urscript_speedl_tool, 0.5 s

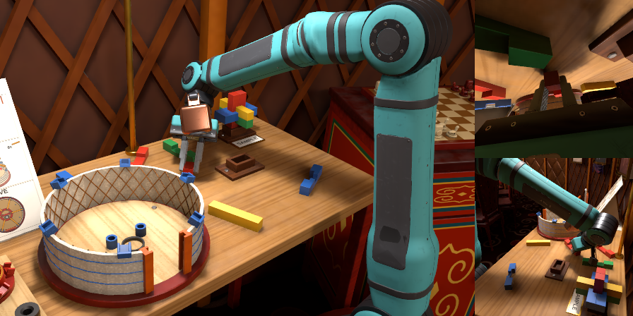R -76 584 1015, -7 75 -66, 99 0 -11, 23. Camera 611, 3 48 88, 100 -7 0

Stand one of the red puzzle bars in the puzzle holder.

speedl(in_tool([-0.092, 0.024, -0.141, 0.02, 0.85, 0.47]), a=5)
rq_move(255)
